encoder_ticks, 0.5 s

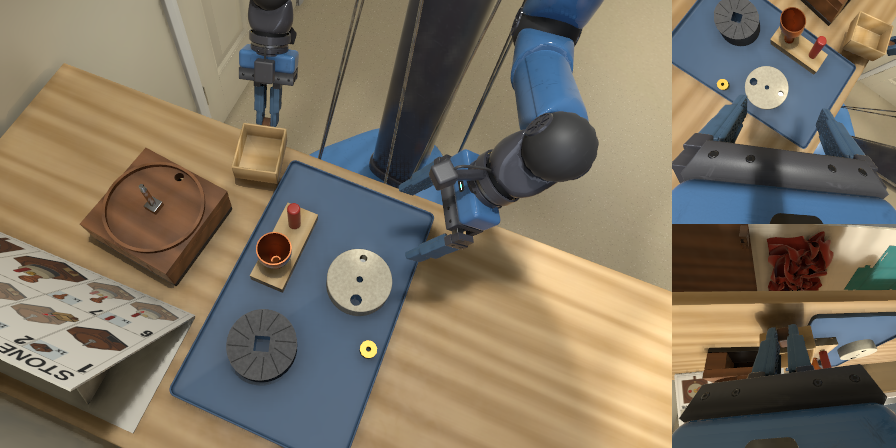R joints -8 -38 123 13 -55 -23, 305 -143 65, 47 25 -84, -45 89 2, 15. L joints 17 -14 131 31 -103 120, 386 193 186, 32 -43 -84, -81 -59 0, 94. Torso joints 792. Base. Camera 703 234 805, -36 -19 -91, -56 82 5
1960,1619,3446,2197,1420,1785,15,2247,1884,3537,2406,880,3410,94,792,0,0,2048

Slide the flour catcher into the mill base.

2038,1677,3386,2096,1441,1973,0,2247,1883,3538,2406,880,3410,94,792,0,0,2048
